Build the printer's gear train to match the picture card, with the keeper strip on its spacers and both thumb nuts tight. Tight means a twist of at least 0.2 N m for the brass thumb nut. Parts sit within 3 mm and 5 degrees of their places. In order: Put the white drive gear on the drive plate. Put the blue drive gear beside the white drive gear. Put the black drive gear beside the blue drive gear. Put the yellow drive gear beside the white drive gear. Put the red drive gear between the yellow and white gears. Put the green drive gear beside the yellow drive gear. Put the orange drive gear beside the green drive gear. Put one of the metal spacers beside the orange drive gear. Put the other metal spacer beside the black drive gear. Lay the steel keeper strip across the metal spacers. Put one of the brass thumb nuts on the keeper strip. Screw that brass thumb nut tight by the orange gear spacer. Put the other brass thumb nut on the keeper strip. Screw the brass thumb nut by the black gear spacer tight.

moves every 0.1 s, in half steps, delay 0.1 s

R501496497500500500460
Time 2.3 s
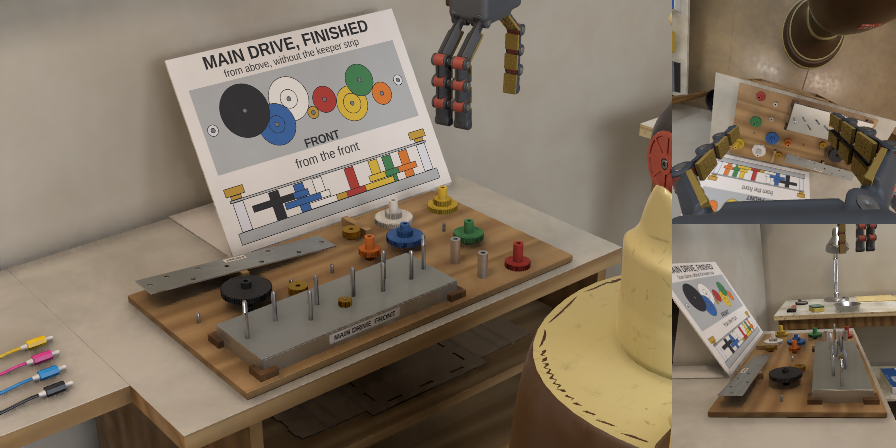C526 R542624575500600499441500419132e569491496

R496496505500502500460
R492498517500506500460
R480506540500512500500
R469518567500520500500
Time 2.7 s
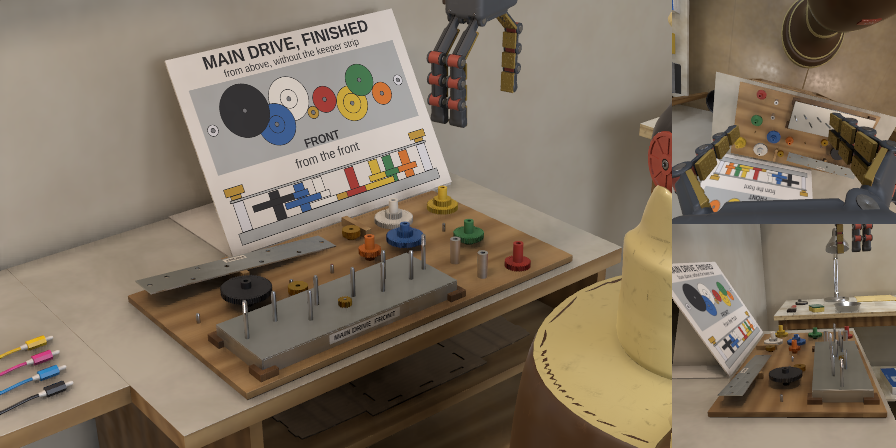C526 R541624578500600499439500421132e568492497

R456538591500528500460
R449558607503532501460
R446574614503534501460
R446580614503534501460
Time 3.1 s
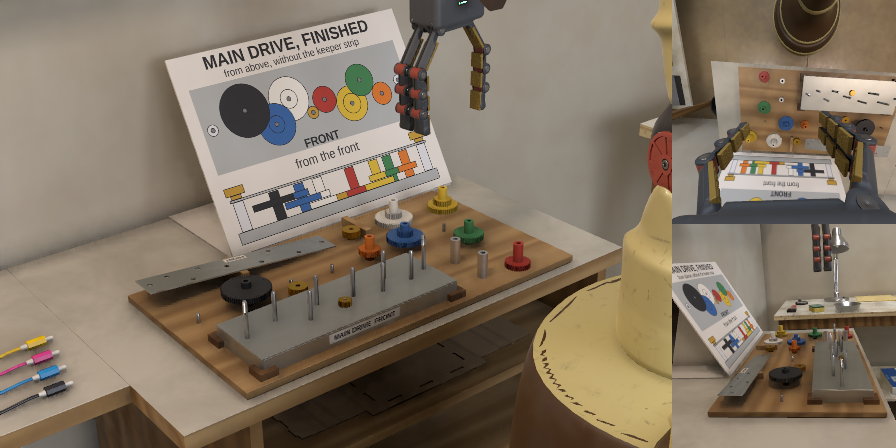C526 R531633598501600498424500435103e561501515

R447582608503534501460
R450582602504532502460
R459578585504526502460
R469574564504520502460
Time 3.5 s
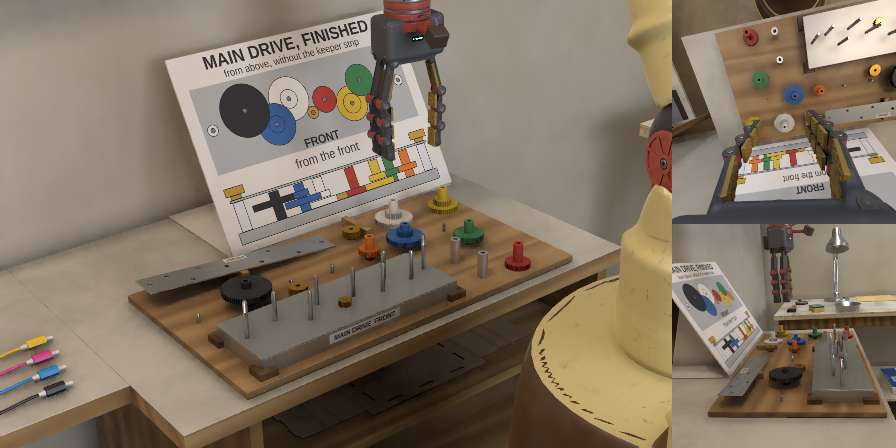C526 R521651621501600498411500455066e552520538

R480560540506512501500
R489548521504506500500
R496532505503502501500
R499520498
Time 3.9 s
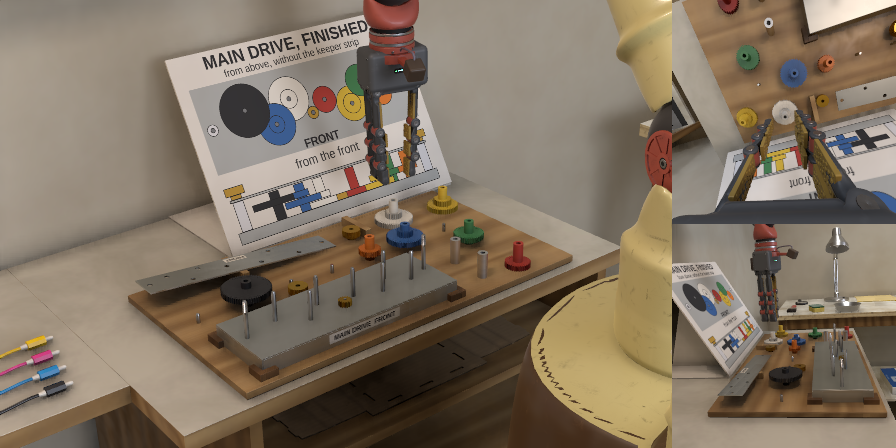C526 R517664629501600498407500462031e547533548

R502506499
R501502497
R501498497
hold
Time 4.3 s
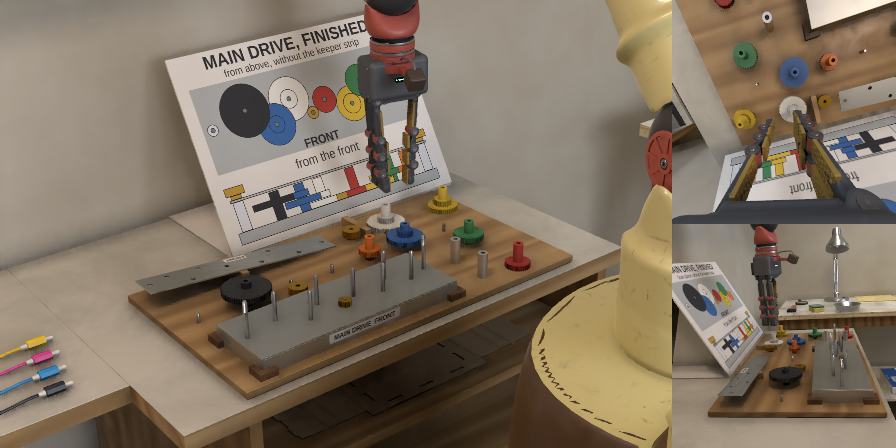C526 R517667629500600499407500462031e547535549

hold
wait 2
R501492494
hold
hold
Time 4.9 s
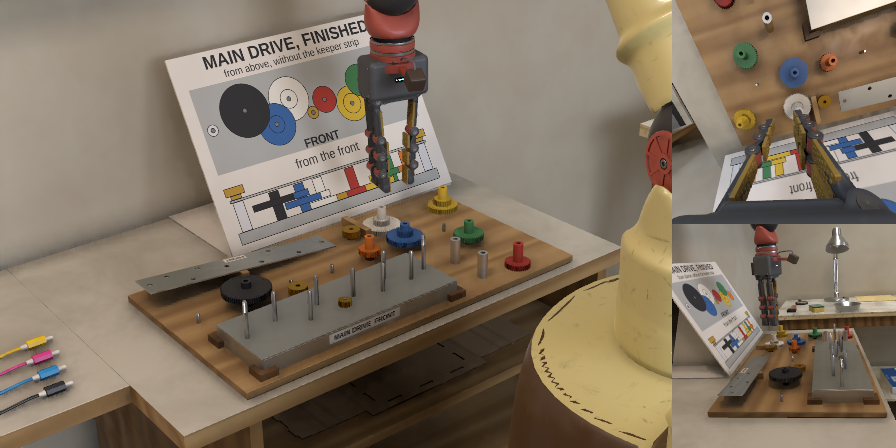C526 R517666629500600499407500462031e547535549

hold
hold
R496492493
R490490485
R483492477
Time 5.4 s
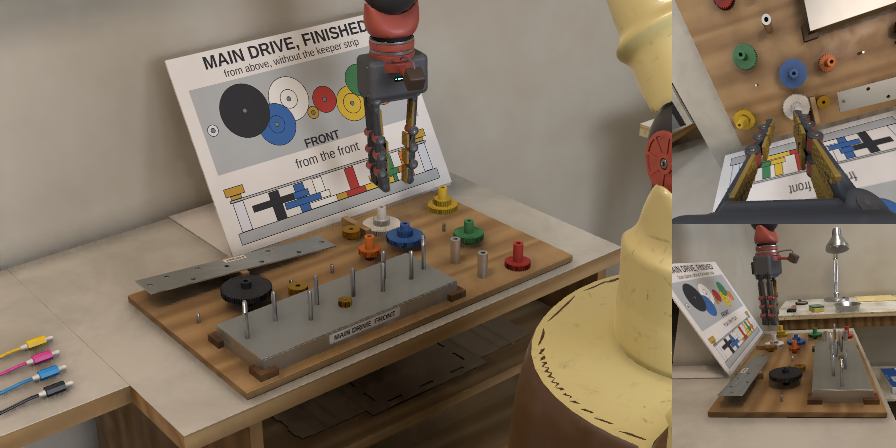C526 R516666628500600499407500462031e547534548

R478498472
R480504475
R488504481
R496500490501500502500
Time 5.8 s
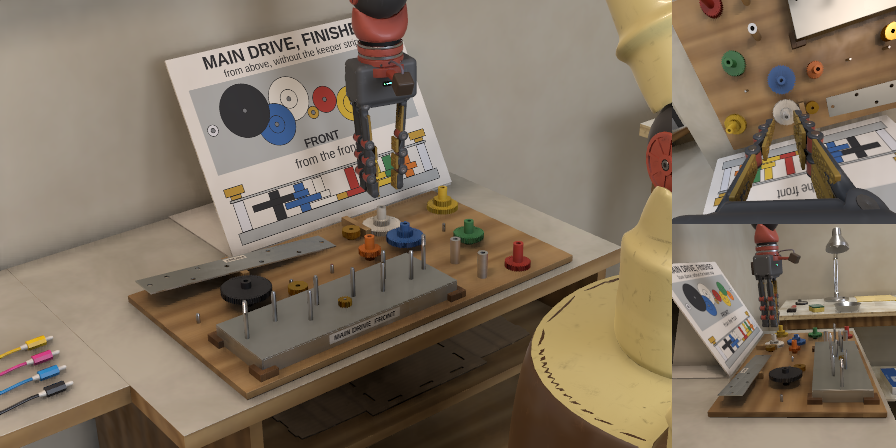C526 R512666624501600499407500462031e545533546

R500498496
hold
hold
R499504498
